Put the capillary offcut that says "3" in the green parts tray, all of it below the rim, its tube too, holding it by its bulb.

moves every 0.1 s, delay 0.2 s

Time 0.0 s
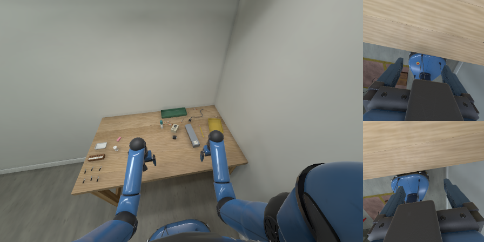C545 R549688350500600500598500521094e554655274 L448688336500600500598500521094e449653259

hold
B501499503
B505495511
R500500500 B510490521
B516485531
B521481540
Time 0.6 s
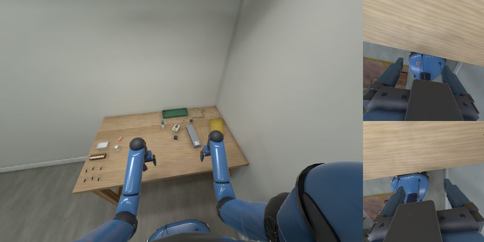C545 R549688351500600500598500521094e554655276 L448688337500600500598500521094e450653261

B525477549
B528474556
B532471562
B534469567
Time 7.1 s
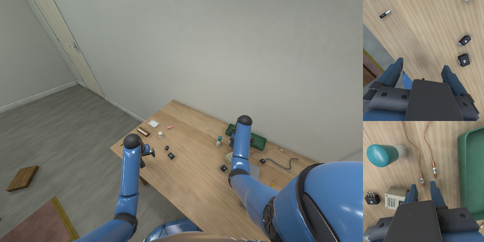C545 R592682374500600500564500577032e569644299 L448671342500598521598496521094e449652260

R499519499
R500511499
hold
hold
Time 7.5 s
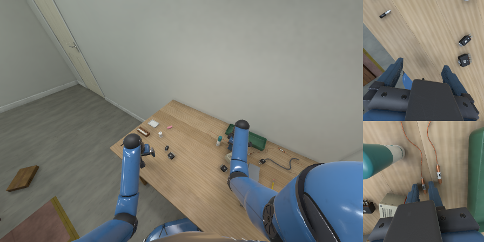C545 R591692373500600500564500577020e568645297 L448671342500598521598496521094e449652260

R500499500500500500480
hold
hold
hold
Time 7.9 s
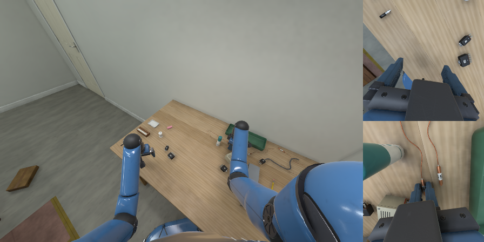C545 R591692373500600500564500577007e568645297 L448671342500598521598496521094e449652260

R500498500
R500490500
R501480500
R504472501
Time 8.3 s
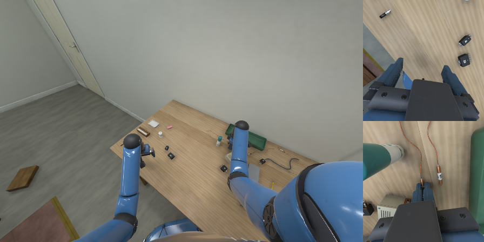C545 R591690373500600500564500577007e568645297 L448671342500598521598496521094e449652260

R509469502500501500500
R516475503
R519484504500501500500
R512493502
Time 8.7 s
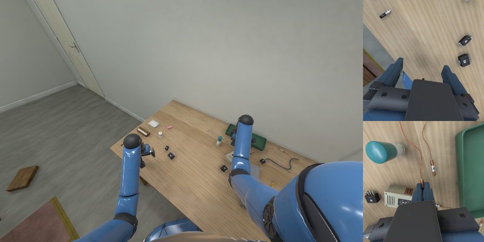C545 R596678374500600501565500576007e571642301 L448671342500598521598496521094e449652260

hold
hold
R500500500
hold
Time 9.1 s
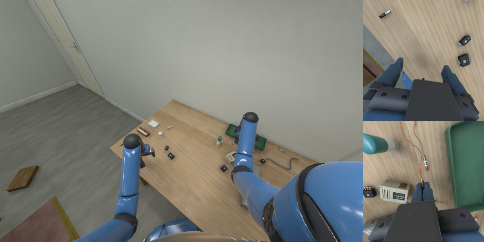C545 R599676374500600500565500576007e573641302 L448671342500598521598496521094e449652260

hold
hold
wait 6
R516498503500500499500
R532497506
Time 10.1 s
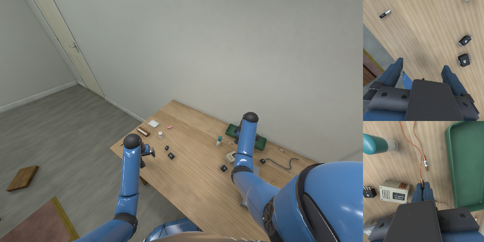C545 R599677375500600500565500576007e573641302 L448671342500598521598496521094e449652260

R541498508502500499500
R545499509503500498500
R547499509502500497500
R547499509502500497500
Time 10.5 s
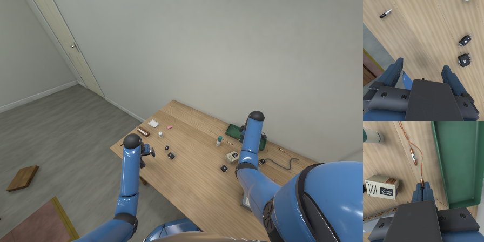C545 R613676378501600502565498576007e581636307 L448671342500598521598496521094e449652260

R545500509503500497500
R544501508503500497500
R537501507502500498500
R528501506
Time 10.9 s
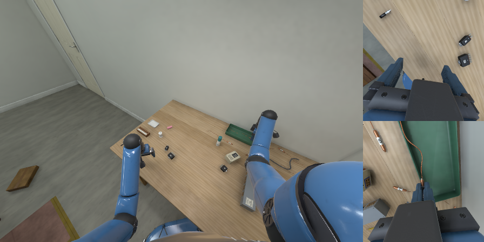C545 R633676382505600505565493576007e591626312 L448671342500598521598496521094e449652260

R515501503501500499500
hold
hold
R500499500
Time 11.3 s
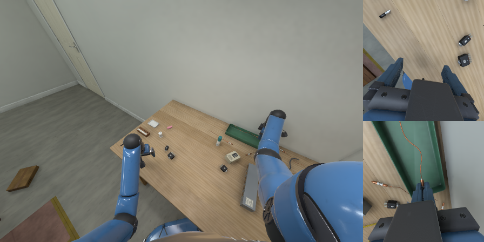C545 R643677384506600507565491576007e595621314 L448671342500598521598496521094e449652260

hold
hold
R500509500
R500519500
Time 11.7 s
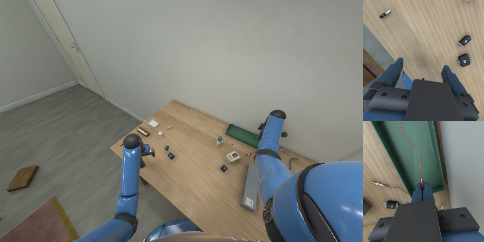C545 R643677384506600507565491575007e595621314 L448671342500598521598496521094e449652260

R500524500501501500500
R500525500
R500521499
R500514500
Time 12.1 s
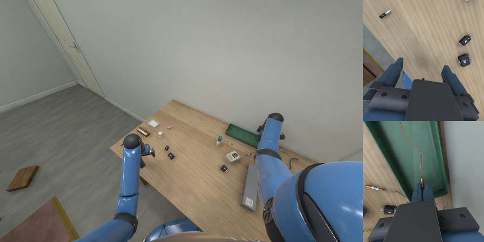C545 R644685384506600507566490575007e595621314 L448671342500598521598496521094e449652260

R500507500
R500501500
hold
hold
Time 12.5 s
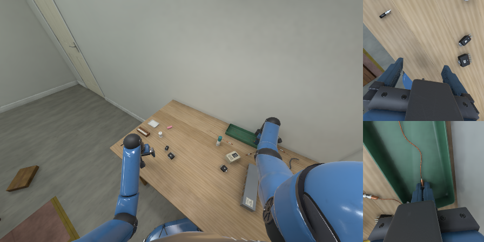C545 R644691384506600508566490575007e596621314 L448671342500598521598496521094e449652260

R500500500499500500518
R500497500
R500481500
R500464499
R499453498
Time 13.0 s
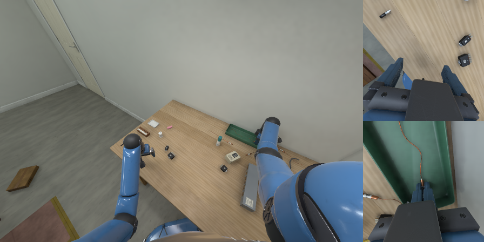C545 R643689384506600507566491575021e595621314 L448671342500598521598496521094e449652260

R497450496
R497453495
R497461495
R498478497
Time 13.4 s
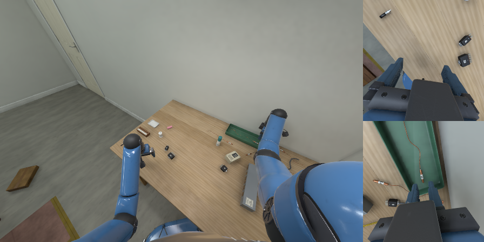C545 R643669383507600507566490575025e595622314 L448671342500598521598496521094e449652260

R499493499
hold
hold
hold
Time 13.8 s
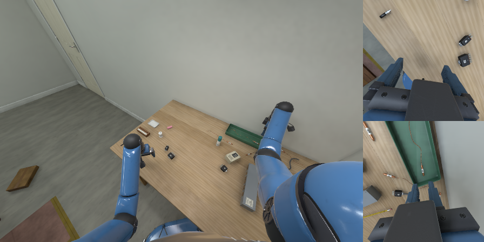C545 R642661382506600507566491575025e595621314 L448671342500598521598496521094e449652260

hold
hold
hold
hold
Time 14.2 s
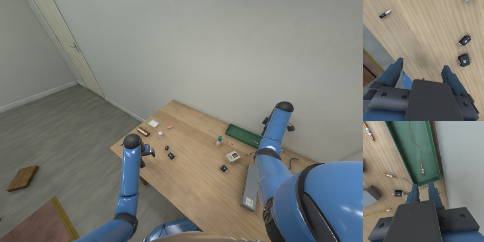C545 R642661382506600507566491575025e595621314 L448671342500598521598496521094e449652260

hold
hold
hold
hold
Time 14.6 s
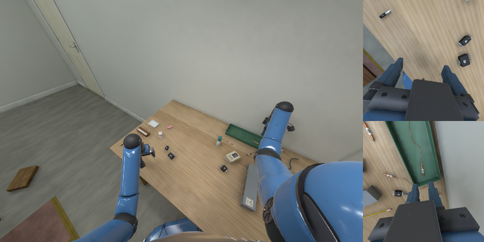C545 R642661382506600507566491575025e595621314 L448671342500598521598496521094e449652260

done
